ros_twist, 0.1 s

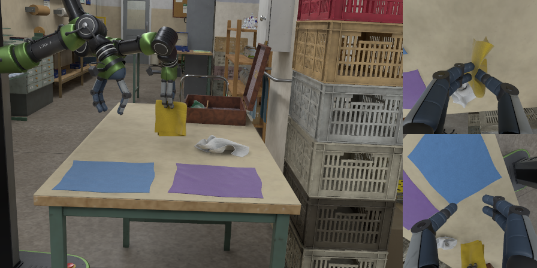R 442 -233 1033, 0 0 -100, -94 34 0, 46, tips 0 -32 146, 12 31 147, -12 31 147. L 567 64 999, 0 -1 -100, 13 99 -1, 0, tips 0 15 145, 12 0 146, -12 -2 146. Base. Camera 808 -1473 1286, -7 97 -25, 99 9 5

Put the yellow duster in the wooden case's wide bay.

right_twist: {linear: {x: 0.000, y: 0.000, z: 0.000}, angular: {x: 0.00, y: 0.00, z: 0.00}}
right_gripper: {position: 0.046}
right_thumb: {thumb_x: 0.000, thumb_y: 0.000, thumb_z: 0.000}
right_index: {index_x: 0.000, index_y: 0.000, index_z: 0.000}
right_middle: {middle_x: 0.000, middle_y: 0.000, middle_z: 0.000}
left_twist: {linear: {x: 0.002, y: 0.009, z: 0.007}, angular: {x: 0.00, y: 0.00, z: 0.00}}
left_gripper: {position: 0.000}
left_thumb: {thumb_x: 0.000, thumb_y: 0.000, thumb_z: 0.000}
left_index: {index_x: 0.000, index_y: 0.000, index_z: 0.000}
left_middle: {middle_x: 0.000, middle_y: 0.000, middle_z: 0.000}
cmd_vel: {linear: {x: 0.000, y: 0.000}, angular: {z: 0.00}}
